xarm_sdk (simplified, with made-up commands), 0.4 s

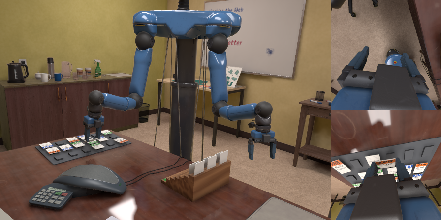R 461 -360 90, -4 -16 -99, 86 -50 4, 53. L 384 490 88, 7 7 -99, 38 -93 -4, 94. Base. Camera 1621 357 598, -93 -26 -25, -28 96 3
right.set_servo_cartesian([460.9, -360.5, 89.7, 177.5, 9.2, 59.5])
right.set_gripper_position(481)
left.set_servo_cartesian([384.1, 489.5, 87.5, -177.8, -5.5, 22.0])
left.set_gripper_position(850)
base.move(0.0, 0.0, 0.0)

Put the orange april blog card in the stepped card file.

right.set_servo_cartesian([469.5, -240.0, 106.3, 177.0, -3.0, 59.5])
right.set_gripper_position(437)
left.set_servo_cartesian([384.0, 489.6, 87.6, -177.8, -5.5, 22.0])
base.move(0.0, -0.1, 0.0)
